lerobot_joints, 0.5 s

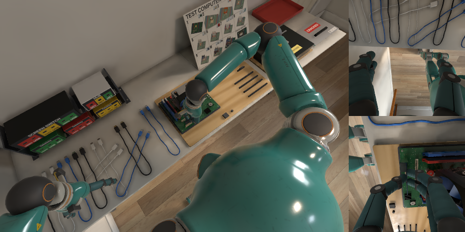R joints 109 54 -83 126 89 -78 95, 375 -69 89, 5 3 -100, 100 1 5, 0, tips 0 -7 145, 12 7 146, -12 6 146. L joints 52 137 -31 131 -53 71 -65, 303 384 218, 0 0 -100, 0 -100 0, 126, tips 0 75 145, 12 -74 147, -12 -74 147. Torso joints 428. Base. Camera 133 149 795, 38 -21 -90, -58 -81 -5
{"right_j1.pos": 108.8, "right_j2.pos": 53.9, "right_j3.pos": -83.0, "right_j4.pos": 126.0, "right_j5.pos": 88.9, "right_j6.pos": -78.4, "right_j7.pos": 95.3, "right_grip.pos": 0, "right_thumb_x.pos": 0.0, "right_thumb_y.pos": -7.1, "right_thumb_z.pos": 144.5, "right_index_x.pos": 11.5, "right_index_y.pos": 6.6, "right_index_z.pos": 146.0, "right_middle_x.pos": -11.5, "right_middle_y.pos": 6.0, "right_middle_z.pos": 145.9, "left_j1.pos": 52.4, "left_j2.pos": 136.7, "left_j3.pos": -31.0, "left_j4.pos": 131.1, "left_j5.pos": -52.8, "left_j6.pos": 70.9, "left_j7.pos": -65.2, "left_grip.pos": 100, "left_thumb_x.pos": 0.0, "left_thumb_y.pos": 75.1, "left_thumb_z.pos": 145.4, "left_index_x.pos": 11.5, "left_index_y.pos": -74.1, "left_index_z.pos": 146.5, "left_middle_x.pos": -11.5, "left_middle_y.pos": -74.1, "left_middle_z.pos": 146.5, "t1.pos": 428.0, "forward.pos": 0.0, "left.pos": 0.0, "turn_left.pos": 0.0}

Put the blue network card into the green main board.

{"right_j1.pos": 107.8, "right_j2.pos": 53.5, "right_j3.pos": -83.7, "right_j4.pos": 126.0, "right_j5.pos": 87.5, "right_j6.pos": -77.9, "right_j7.pos": 95.6, "right_grip.pos": 0, "right_thumb_x.pos": 0.0, "right_thumb_y.pos": 6.8, "right_thumb_z.pos": 137.3, "right_index_x.pos": 11.5, "right_index_y.pos": -3.7, "right_index_z.pos": 141.7, "right_middle_x.pos": -11.5, "right_middle_y.pos": -5.3, "right_middle_z.pos": 140.5, "left_j1.pos": 52.4, "left_j2.pos": 136.7, "left_j3.pos": -31.0, "left_j4.pos": 131.1, "left_j5.pos": -52.8, "left_j6.pos": 70.9, "left_j7.pos": -65.2, "left_grip.pos": 100, "left_thumb_x.pos": 0.0, "left_thumb_y.pos": 75.1, "left_thumb_z.pos": 145.5, "left_index_x.pos": 11.5, "left_index_y.pos": -74.1, "left_index_z.pos": 146.5, "left_middle_x.pos": -11.5, "left_middle_y.pos": -74.1, "left_middle_z.pos": 146.5, "t1.pos": 428.0, "forward.pos": 0.0, "left.pos": 0.0, "turn_left.pos": 0.0}
